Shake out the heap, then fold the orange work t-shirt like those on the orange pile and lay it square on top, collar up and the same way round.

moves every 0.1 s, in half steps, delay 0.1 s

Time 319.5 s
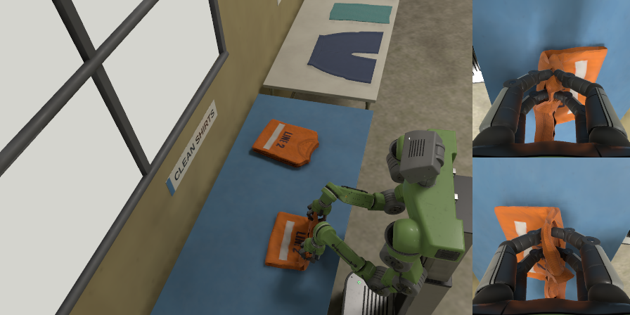C549 R540938521470595508591531474001t518489644i518506642m482508643r482491644e629907514 L525938469471595508408470526000t518511644i518495642m482492643r482508644e597914424

R464458509504500510500 L466458510504500512500
R466460510504500512500t500529482 L466458510502500512500
R466458510504500512500 L466460510502500512500
R466458510504500512500 L466458510504500512500
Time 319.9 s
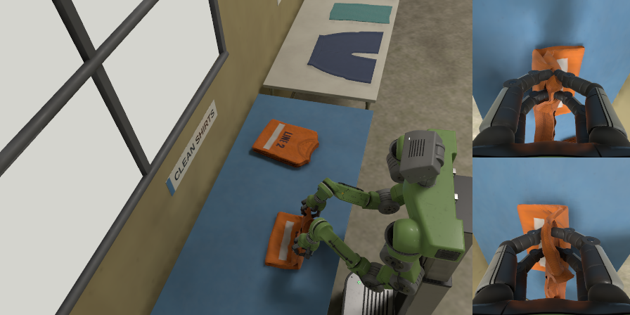C549 R532930523463592510589538475001t518489644i518506642m482507643r482491644e623906514 L517930472463592510411462525000t518511644i518495642m482492643r482508644e592913427

R464458509504500512500 L466458510504500510500
R464460509504500512500 L466458510504500510500
R466460510502500510500 L464460509504500512500
R466460510502500510500 L466460510502500512500
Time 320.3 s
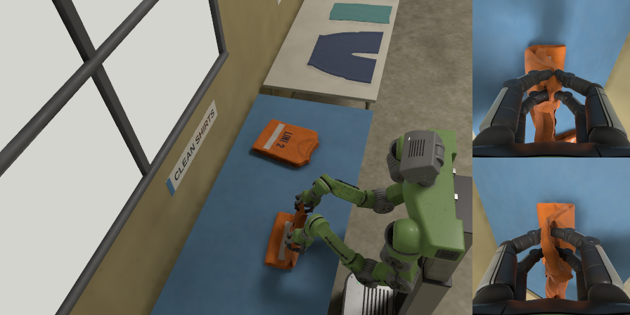C549 R523921526456589513585546476001t518489644i518506642m482507643r482491644e617904515 L509921474456589513414454524000t518511644i518495642m482492643r482508644e587910431

R464458509504500512500 L466458510502500512500
R464458509504500512500 L466458510504500512500
R466458510504500512500 L466458510504500510500r500461471
R466458510504500512500 L466458508504500510500
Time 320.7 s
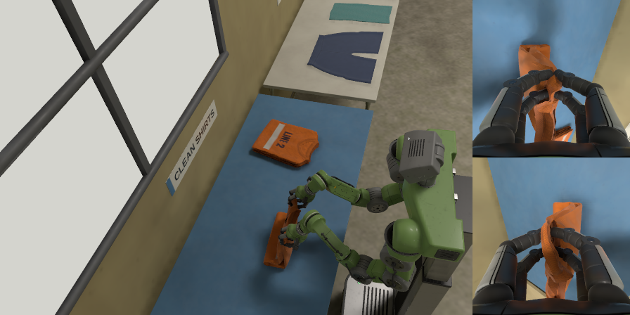C549 R515912528449585514582553477001t518489644i518506642m482507643r482491644e610902515 L500912476449585514418447523000t518511644i518495642m482492643r482508644e581908435

R466458510504500512500 L464458509504500512500
R466458510504500510500 L464460509504500512500
R466460510502500510500 L466460510504500512500
R466458510502500512500 L466458510504500512500m500538473
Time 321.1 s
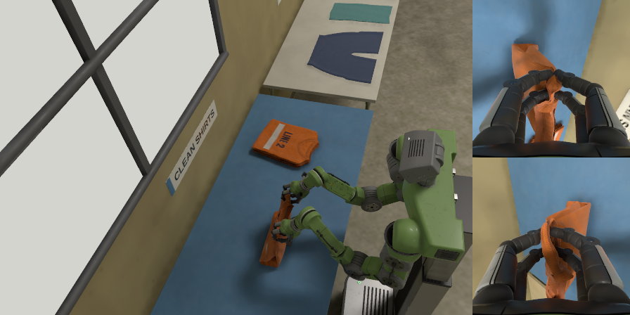C549 R507904530443580516577560478001t518489644i518505642m482507643r482491644e603899516 L492904478442580516423440522000t518511644i518495642m482492643r482508644e575905438

R466458510504498512500 L466458510502500510500
R468458509504498510500 L470460509502500510500
R471460507502500510500 L474460506502500510500
R474462506502500510500 L474460505503500508500
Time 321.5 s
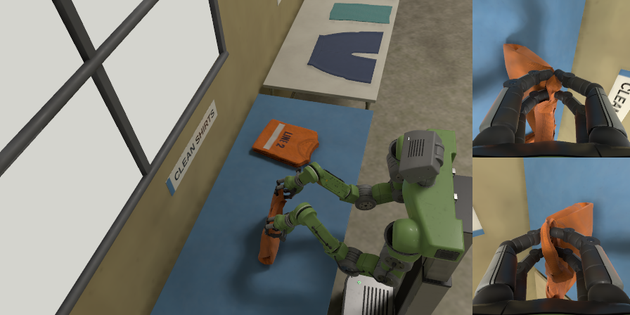C549 R499895533437576517573565480001t518489645i518505642m482507643r482491644e597897517 L484895481437576518427434521000t518511644i518495642m482492643r482508644e569902441

R474460506502500510500 L474458506503500508500
R474460506501500507500 L474460506502500510500
R474460506501500507500 L474460506502500510500
R474460506502500510500 L474460506503500508500
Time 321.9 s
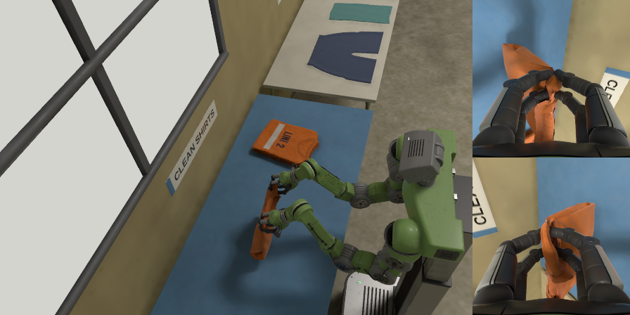C549 R492887534433572518569569481001t518489645i518505642m482507643r482491644e591893517 L478887482433571519431430519000t518511644i518495642m482492643r482508644e564898443

R475460507502500510500 L475460507503500508500
R475460507502500510500 L475460507502500510500
R474458506502500510500 L475460507501500509500
R474460506503500508500 L474460506501500507500
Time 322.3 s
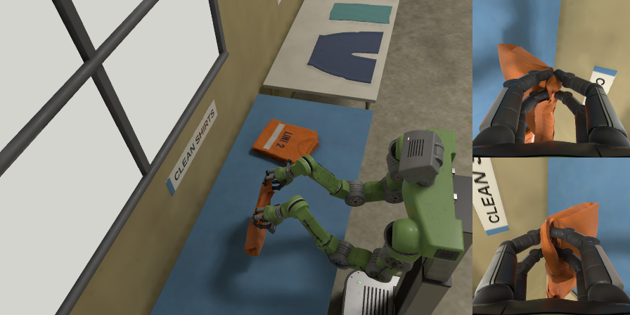C549 R486879536429567520565574482001t518489645i518505641m482507643r482491644e585889518 L471878484429567520435426518000t518511644i518495642m482492643r482508644e559893446

R475464507501500507500 L476462505503500508500
R486476503 L486476503
R498490499501500503500
R504496500
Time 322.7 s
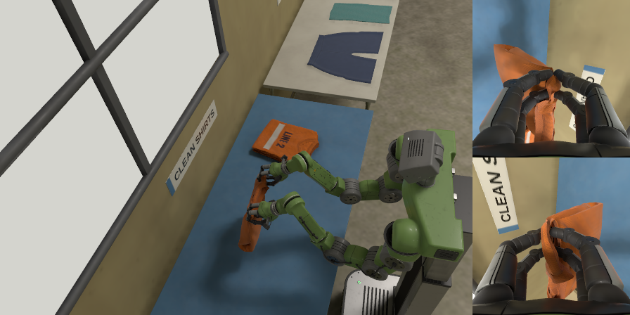C549 R481873537426565520562576483001t518489645i518505641m482507643r482491644e582886519 L466872486426564521438424517000t518511644i518495642m482492643r482508644e556890447

hold
hold
R503498499
hold
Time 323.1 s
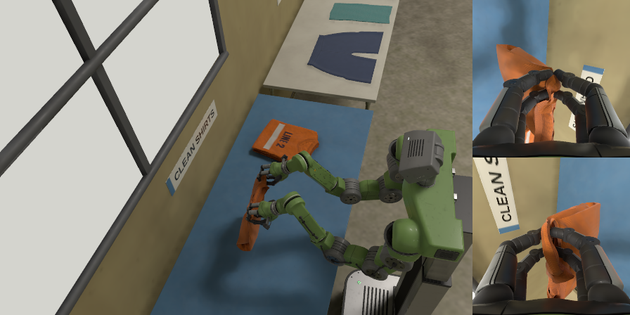C549 R481872537426564520562577483001t518489645i518505641m482507643r482491644e582887519 L467872485426564521438423517000t518511644i518495642m482492643r482508644e557890447

hold
hold
hold
hold
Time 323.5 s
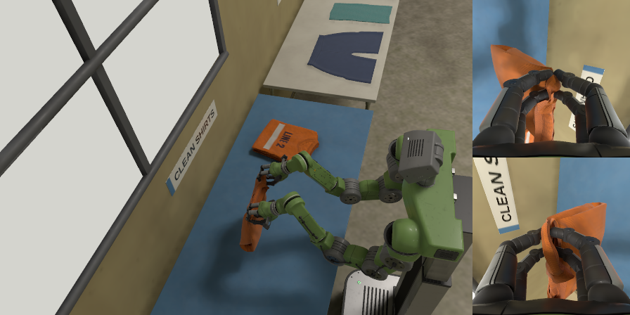C549 R481873537426564520562577483001t518489645i518505641m482507643r482491644e582887519 L467873485426564521438423517000t518511644i518495642m482492643r482508644e557890447

hold
hold
hold
hold
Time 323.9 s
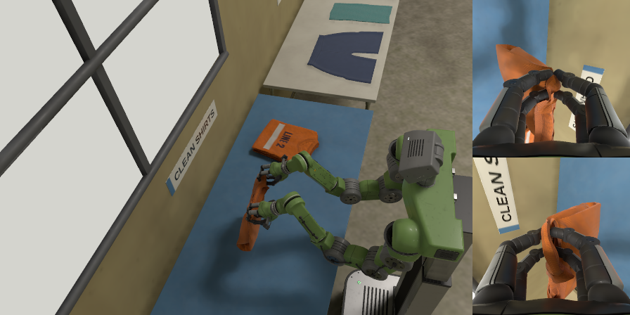C549 R481873537426564520562577483001t518489645i518505641m482507643r482491644e582887519 L467872485426564521438423517000t518511644i518495642m482492643r482508644e557890447

hold
B502496499
B505490497
B508483495
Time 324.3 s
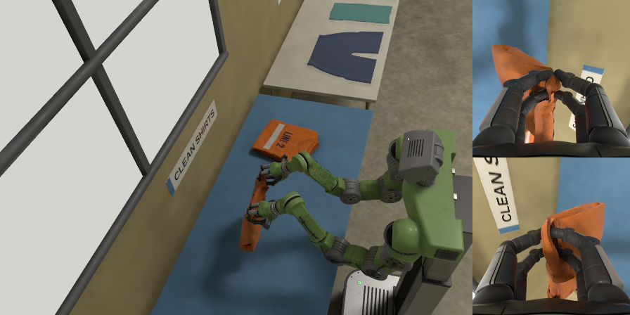C549 R481872538426564521562577483001t518489645i518505641m482507643r482491644e582887521 L467872486426564521438423517000t518511644i518495642m482492643r482508644e556890449

B512476493
B515469490
B518463488
B521457487
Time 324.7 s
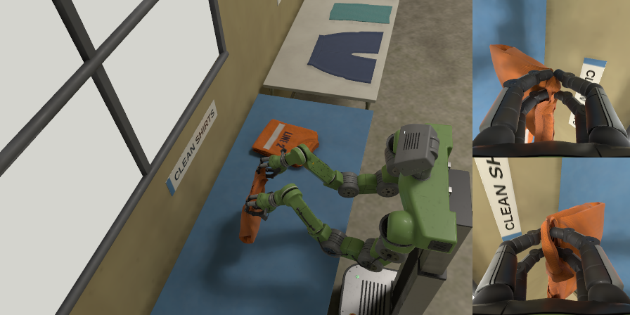C549 R481872554427564522562577482001t518489645i518505641m482507643r482491644e581887536 L465873503427564523439423519000t518511644i518495642m482492643r482508644e553890465

B523452486
B525447484
B527443482
B529440481
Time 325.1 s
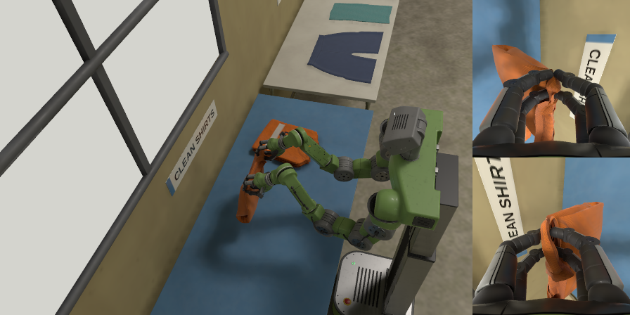C549 R481872585428564526561577479001t518489645i518505641m482507643r482491644e581887563 L463873534428564526439423521000t518511644i518495642m482492643r482508644e549890494

B530438481
B530436481
B530435480
B531435480
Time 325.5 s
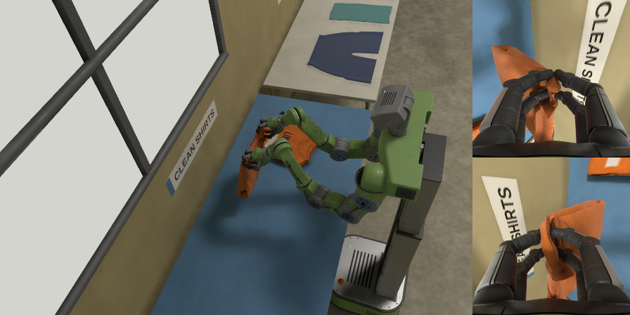C549 R484873624430564530560576475001t518489645i518505641m482507643r482491644e582887596 L463873574430564530441423525000t518511644i518495642m482492643r482508644e547891529

B531436480
B530437481
B528440482
B527443482
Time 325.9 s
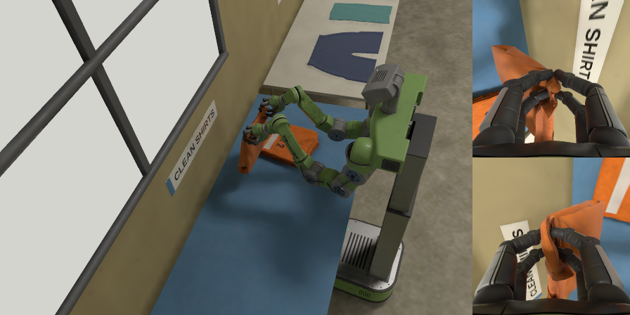C549 R489873663431564534558576472001t518489645i518505641m482507643r482491644e585887629 L465873615431564534442423529000t518511644i518495642m482492643r482508644e546891564

B526447483
B524451485
B521456487
B518461488
